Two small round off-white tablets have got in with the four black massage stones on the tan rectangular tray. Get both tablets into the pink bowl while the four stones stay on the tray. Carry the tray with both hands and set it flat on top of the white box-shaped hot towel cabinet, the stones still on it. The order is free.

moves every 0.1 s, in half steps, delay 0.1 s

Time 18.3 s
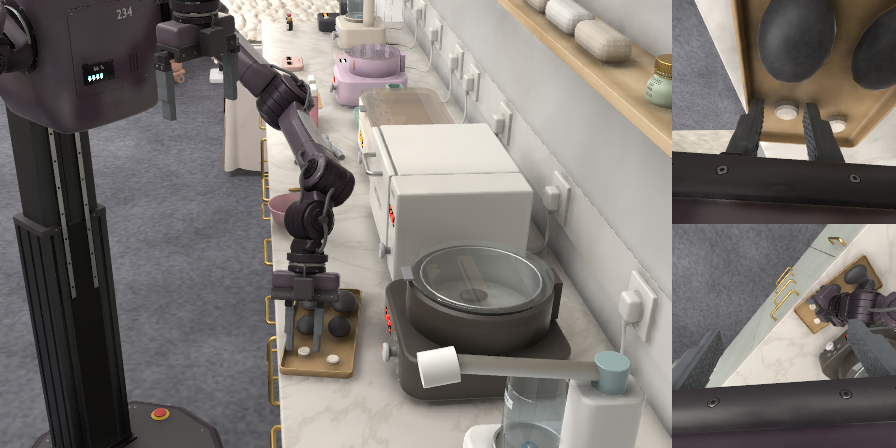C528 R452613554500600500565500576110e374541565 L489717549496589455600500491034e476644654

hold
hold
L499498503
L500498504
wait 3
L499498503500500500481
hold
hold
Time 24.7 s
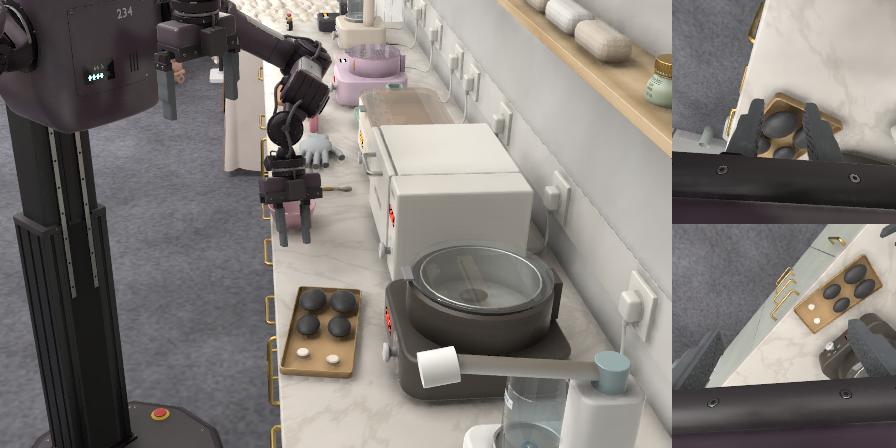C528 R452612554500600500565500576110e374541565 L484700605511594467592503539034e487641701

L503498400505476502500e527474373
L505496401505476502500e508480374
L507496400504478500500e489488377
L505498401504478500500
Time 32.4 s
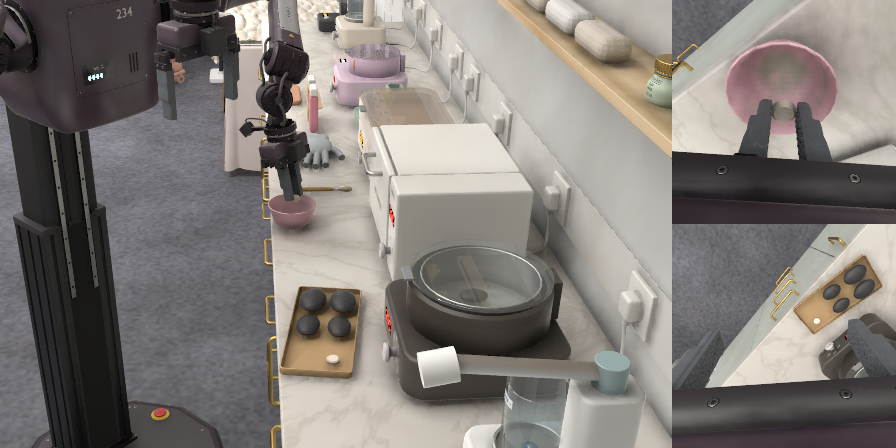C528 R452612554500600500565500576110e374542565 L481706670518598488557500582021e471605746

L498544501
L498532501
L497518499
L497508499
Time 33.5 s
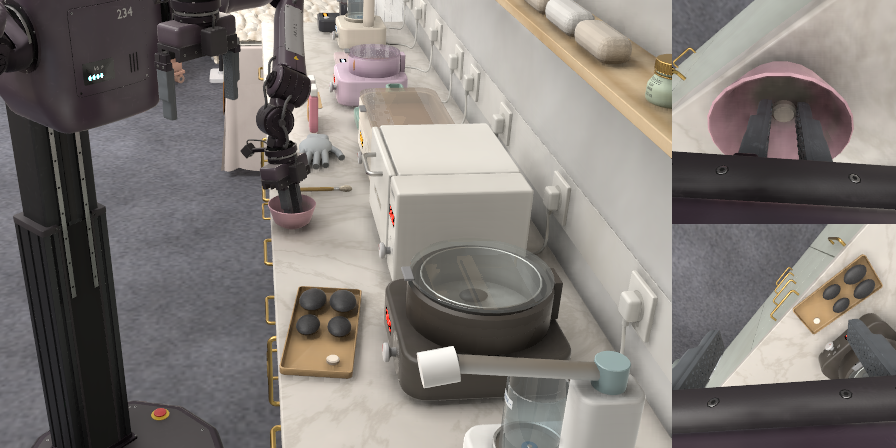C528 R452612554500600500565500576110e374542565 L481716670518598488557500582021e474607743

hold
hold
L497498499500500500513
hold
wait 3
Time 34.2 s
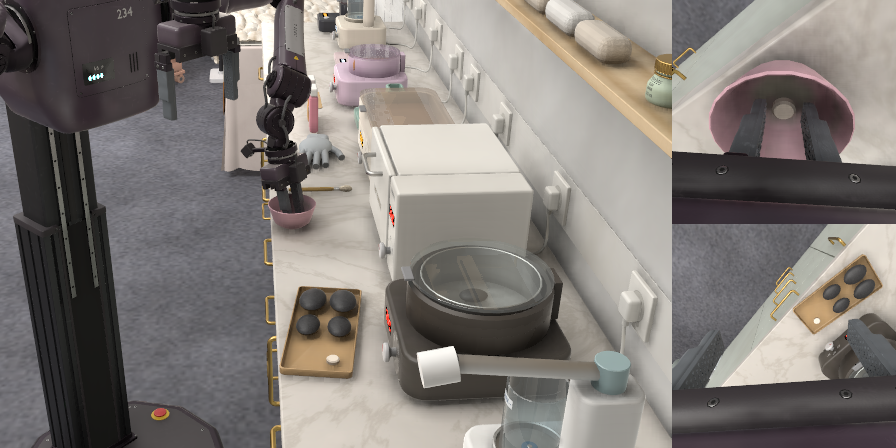C528 R452613554500600500565500576110e374542565 L481716669518598488557500582034e474607743

hold
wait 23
L498490501e498496501
L498478501e494492507
L499454496e489488511
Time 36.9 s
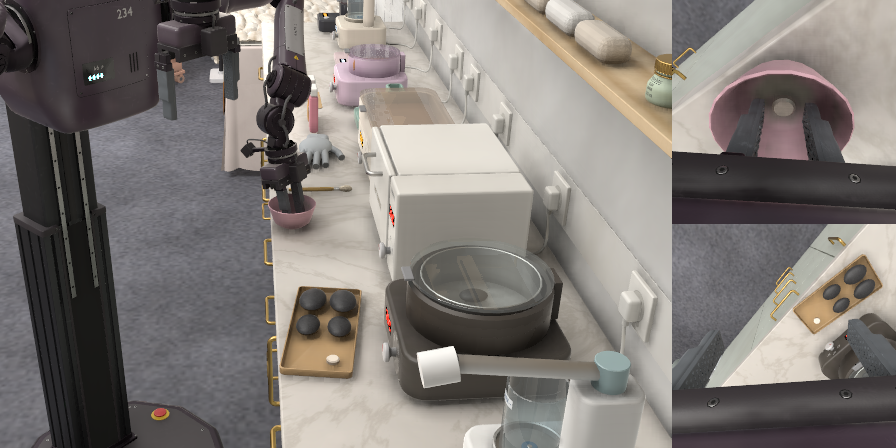C528 R452612554500600500565500576110e374541565 L481714670518598488557500582034e473606744

Re506500500 L496432491e529416469
L497440477e534448467
L494444457500504500500e523524478
L496436431e507608480
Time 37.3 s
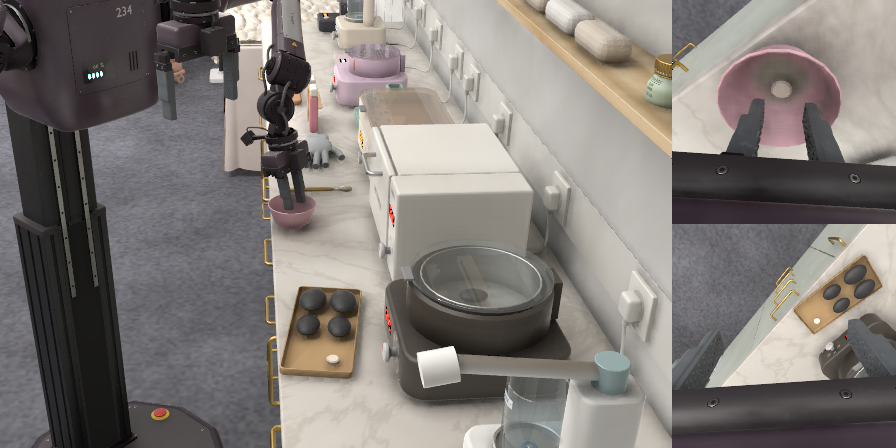C528 R452613554500600500565500576110e374542565 L482708670519598488555500583034e473603744

L494432416e495670467
L498440415e493688460
L504452425e498666451
L510466440e510614444
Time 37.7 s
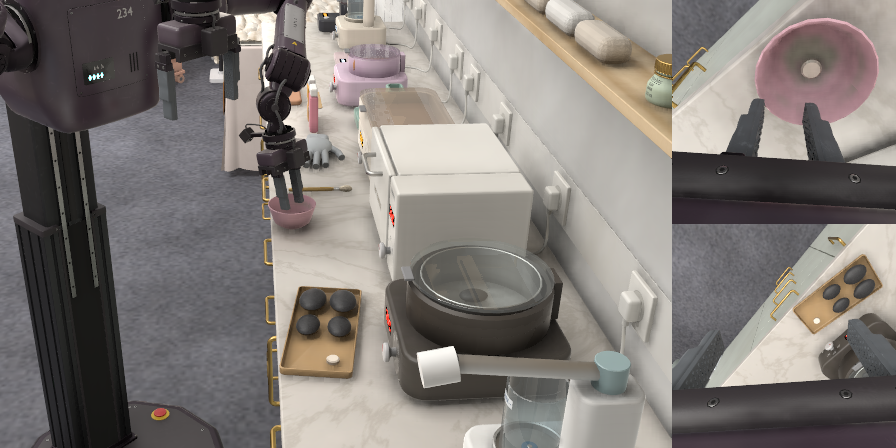C528 R452613554500600500565500576110e374542565 L480702657517598487562500579034e476625737

L506490457e534528445
L504498457e545494445
L501498450e546492436
L501498444e544490433
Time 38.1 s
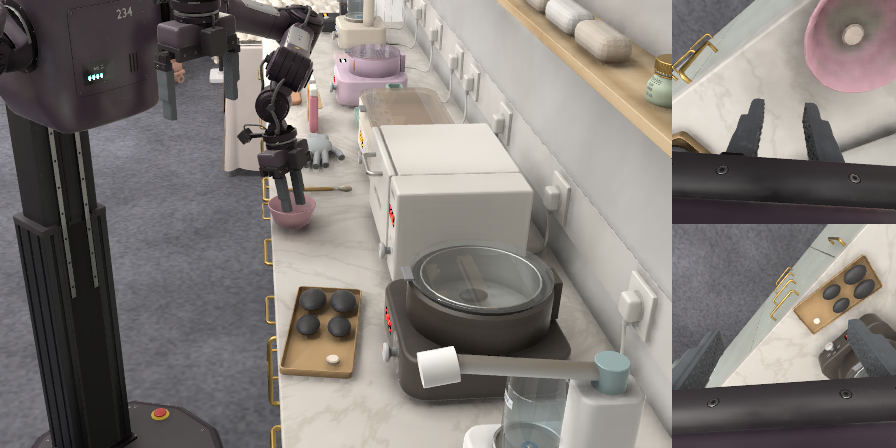C528 R452613554500600500564500576110e374542565 L482700647518597487558500582034e484627725

L500498442e539490430
L501498433e537492420
L502498415e536494402
L504498403e530494391
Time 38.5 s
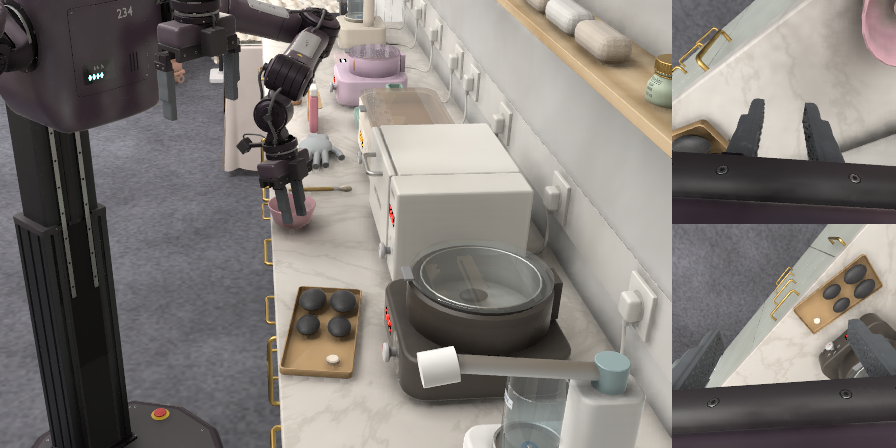C528 R452613554500600500565500576110e374542565 L483700632518597487558500582034e493625706

L507498398e519496393
L509498399e508500397
L510498401e500504403
L512498402e492504406
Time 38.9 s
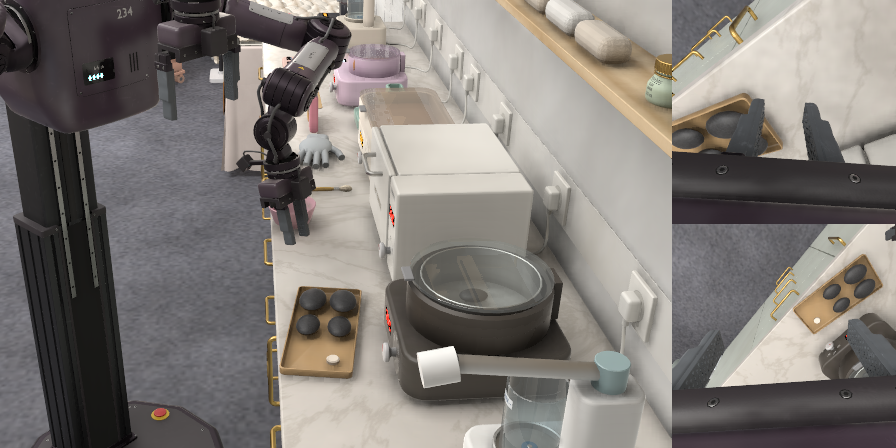C528 R452613554500600500565500576110e374542565 L485700609518598488558500582034e495625684

L514498402e489496408
L517498403e483496410
L521498403
L523498402
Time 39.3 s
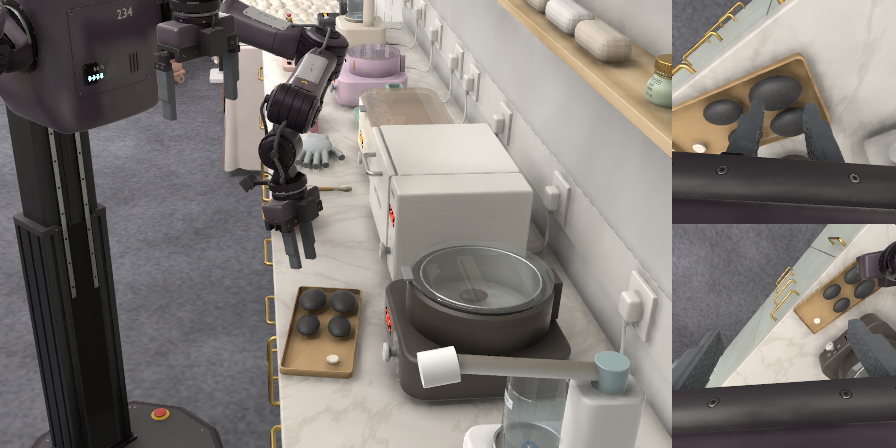C528 R452613554500600500564500576110e374542565 L489700587518598488558500582034e492624664

L524498404
L523498407
L524498410
L521500423
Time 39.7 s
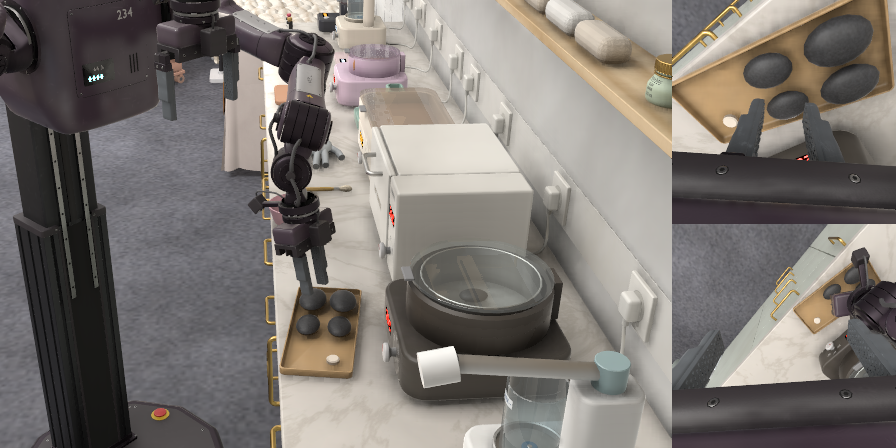C528 R452613554500600500565500576110e374542565 L495700565518598488558500582034e482621644

L515500451
L508502473
L507502480
L505502481
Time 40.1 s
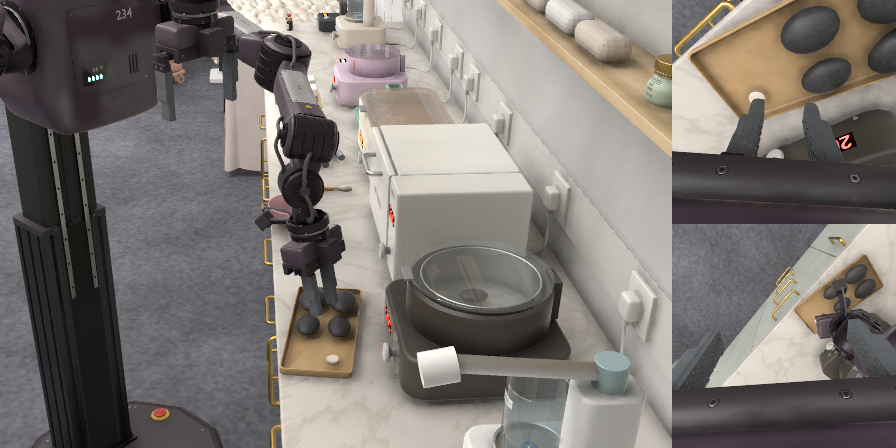C528 R451613554500600500565500576110e374542565 L498701553518598487558500582034e474619634

L506502478
L512492465495500498500
L510494470497500497500e419488444
L497516488e440502464
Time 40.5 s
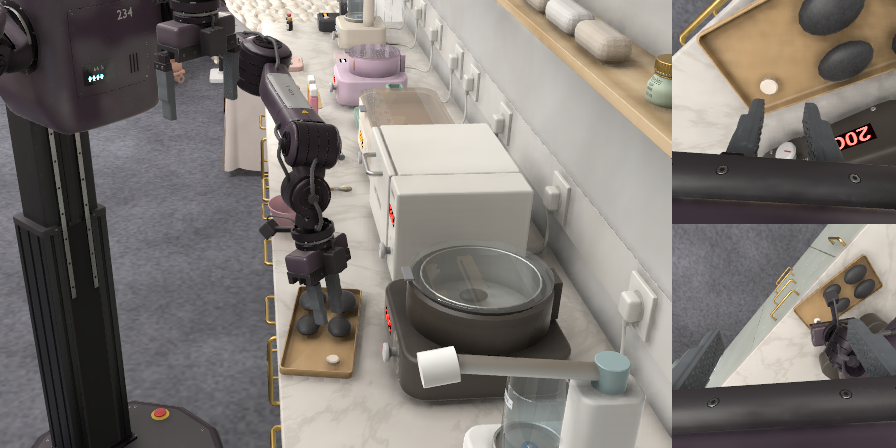C528 R452613554500600500565500576110e374541565 L501700546519597485558501582034e461617624

L490538506504500500500e483520494
L501528502e505524507
L504524499e502520506
L500526496498500501500
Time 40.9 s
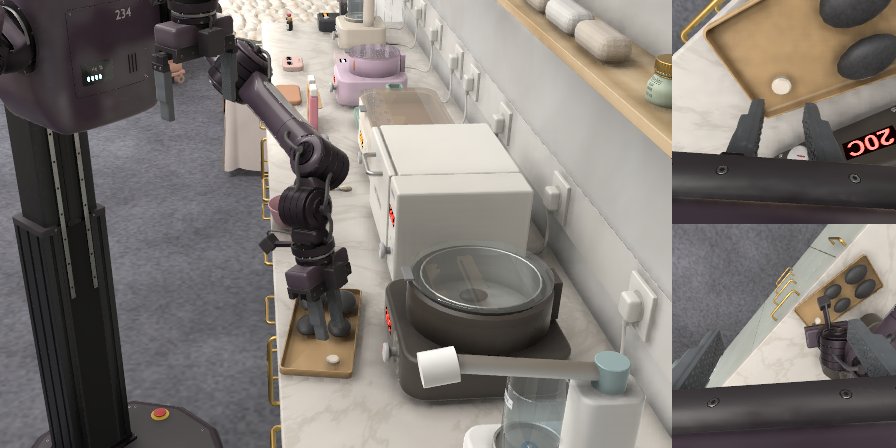C528 R451613554500600500564500576110e374542565 L501706544519597487558499582034e459621623

L499530496500500500500
L498534501500500500500
L495532504
L499526507
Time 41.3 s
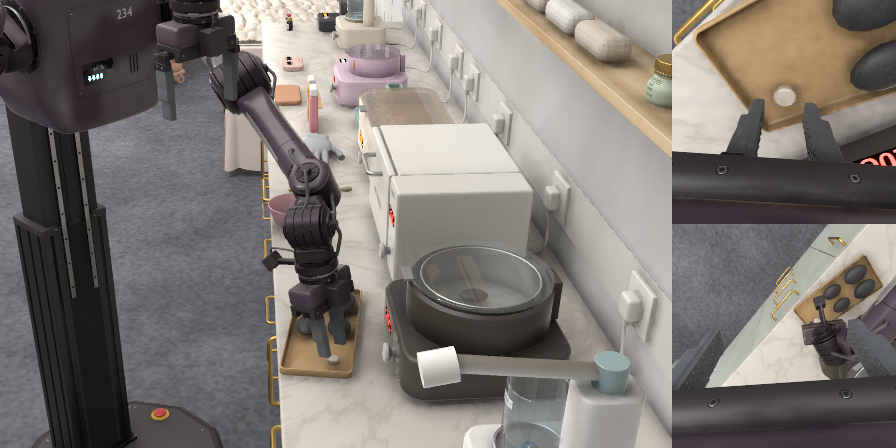C528 R451613554500600500565500576110e374541565 L501715542518598488558500582034e458627625

L497516508
L497504508
hold
hold
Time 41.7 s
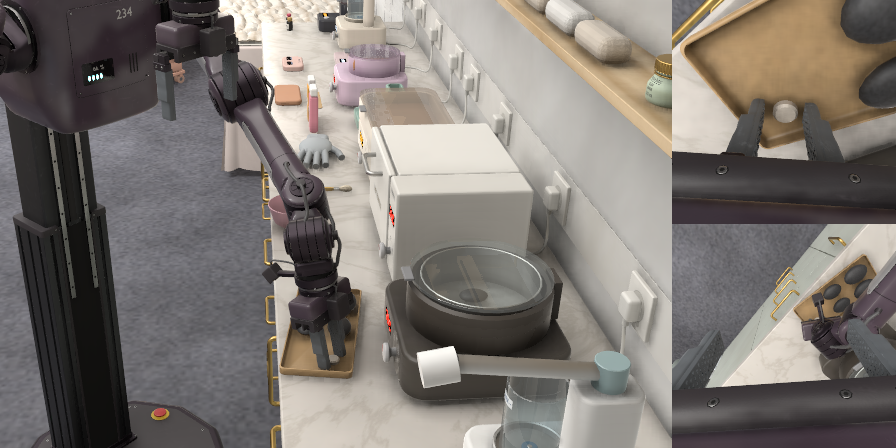C528 R451612554500600500565500576110e374541565 L501718542518597487558500582034e457629626

hold
hold
L497494508500500500482
hold
hold
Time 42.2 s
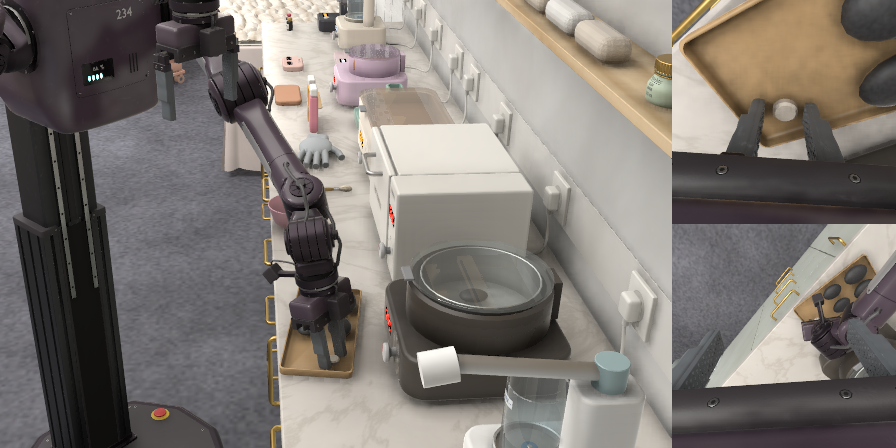C528 R451613554500600500565500576110e374541565 L502718542518598487558500582034e457630625

hold
hold
hold
L497488508500500500491
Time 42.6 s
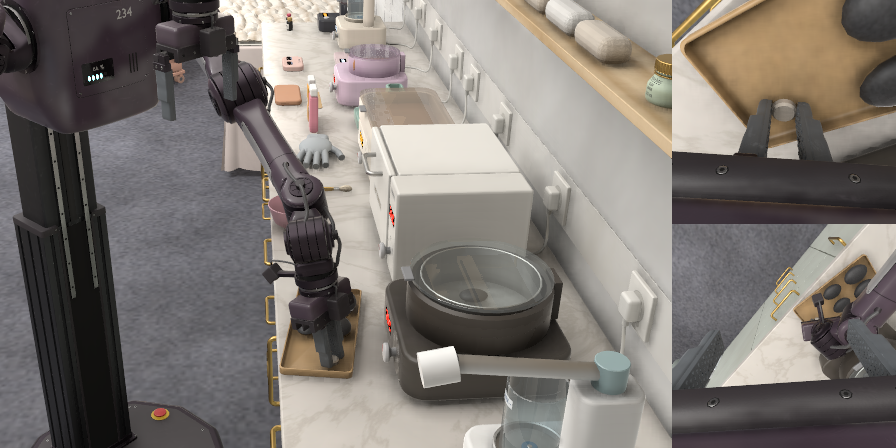C528 R451613554500600500565500576110e374541565 L502718542518598487558500582021e457630625

L497476508
L496454510e524494512
L494432517e537500522
L493428535498500501500e546508533
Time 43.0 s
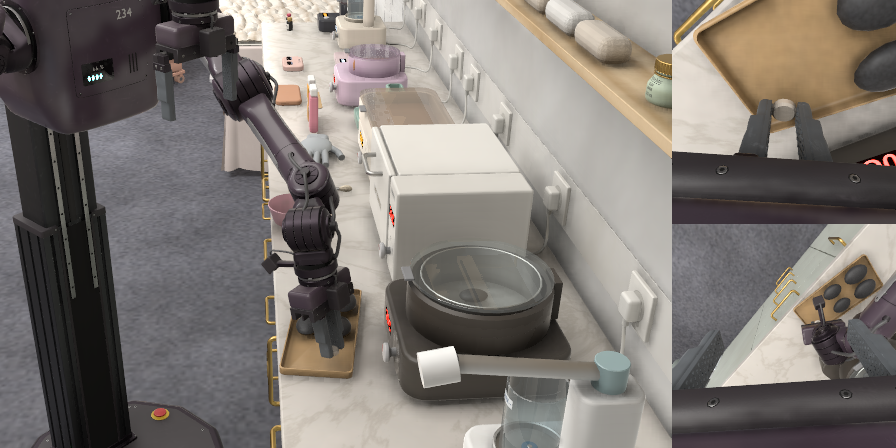C528 R451613554500600500565500576110e374542565 L501709543519597487558499582021e461629628

L488446561e555522551
L483470580e547536559
L486486572503500503500
L489494554
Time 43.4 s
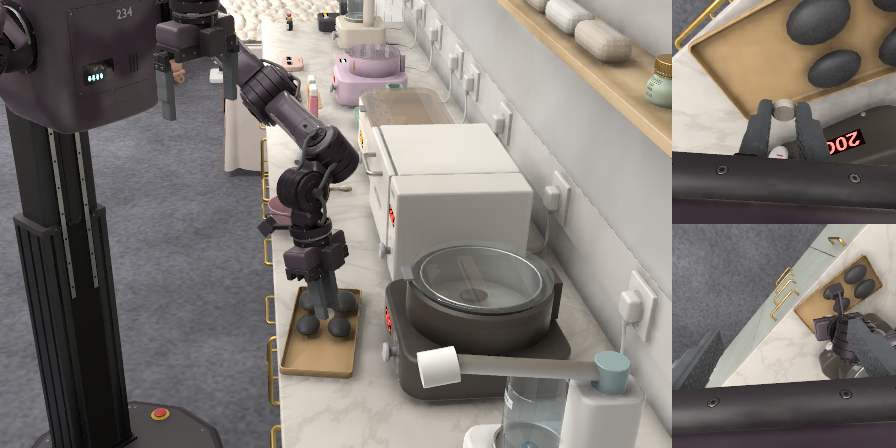C528 R452612554500600500565500576110e374541565 L499701556519597487558500582021e471637641

L489498543
L490496539500500500500e518510527
L490494539499500498500e543474532
L490496549e565446543
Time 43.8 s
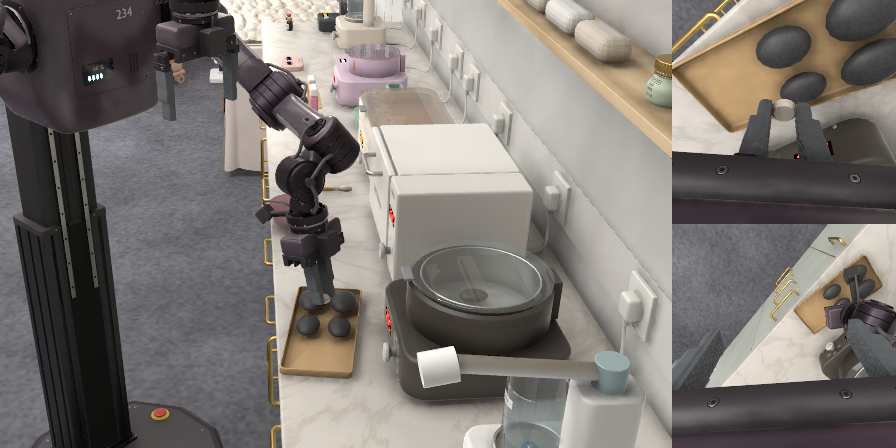C528 R451613554500600500565500576110e374541565 L497700565520597486558500581021e477638648

L488500567e562450553
L488500576501500504500e547468559
L484498584e540476568
L480498594e540472579
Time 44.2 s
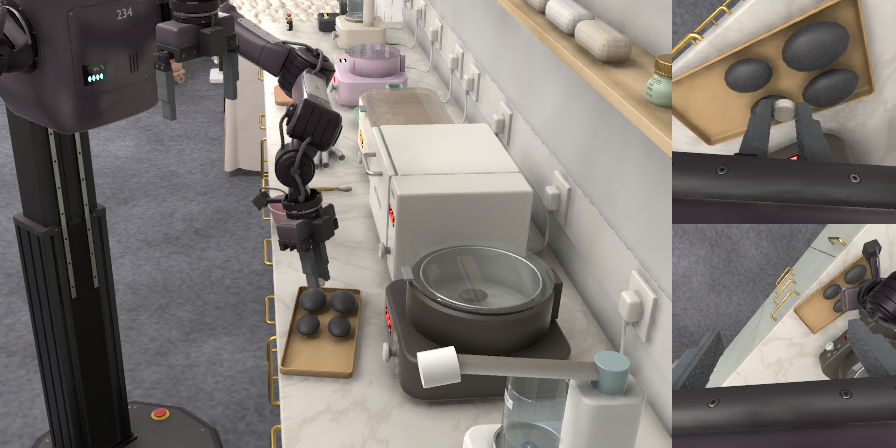C528 R452612554500600500565500576110e374541565 L494701581519597487558500582021e489630663

L477498604e538464584
L478498606e532456584
L477498604e525452583
L477498604e518448581
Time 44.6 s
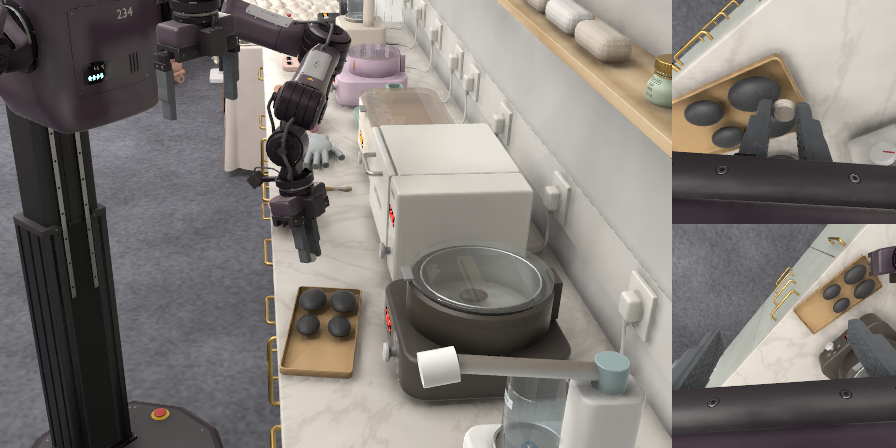C528 R452612554500600500565500576110e374541565 L490701604519597487558500582021e496621682

L477498604e509452582
L477496604e498470587
L477498604e489482591
L477498604
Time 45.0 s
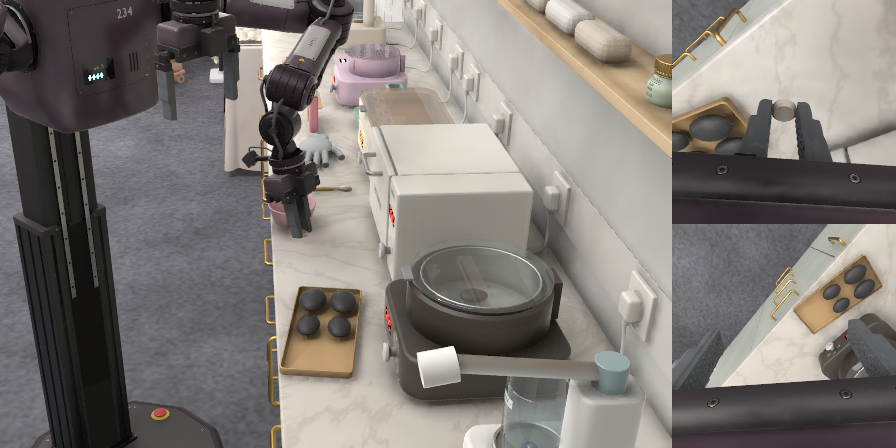C528 R452613554500600500564500576110e374542565 L485700627519597487558500582021e496613703

L478498601
L479498603
L477498604
L476498602
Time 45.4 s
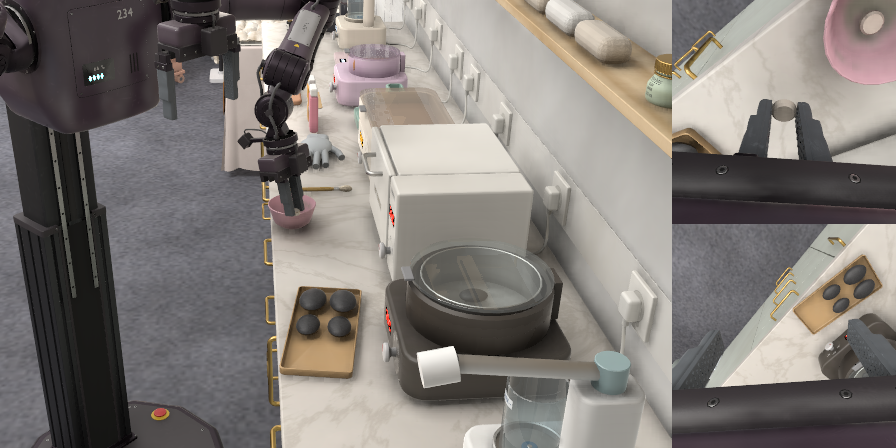C528 R452612554500600500565500576110e374542565 L480700653518597487558500581021e487610728

L479498597
L482498589
L485498569
L487498544
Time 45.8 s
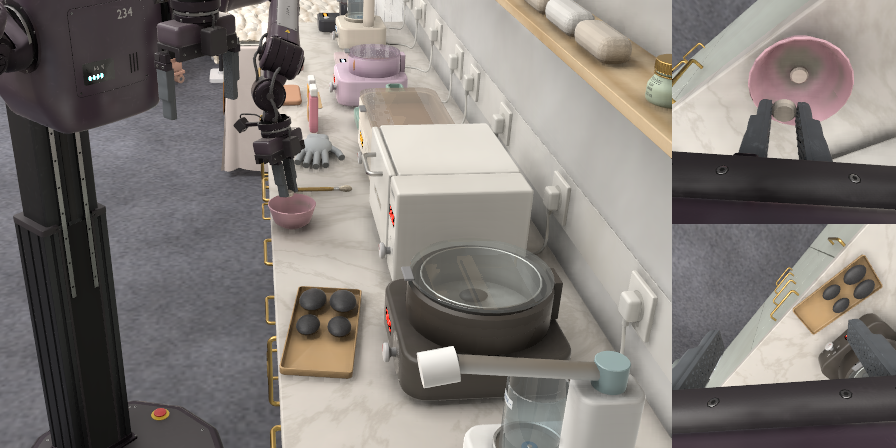C528 R452612555500600500565500576110e374542565 L477700670519597487558500581021e468603748

L494500522
hold
hold
hold
